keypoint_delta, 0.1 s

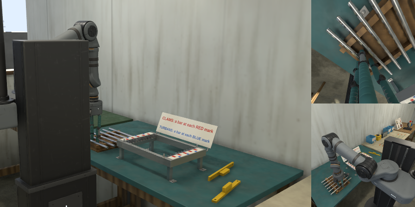R -300 548 1721, 0 100 0, 73 0 68, 37. Base. Camera 580, 0 20 98, 100 -2 0

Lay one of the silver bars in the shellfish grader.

R500500500520500519480500481 B500500500
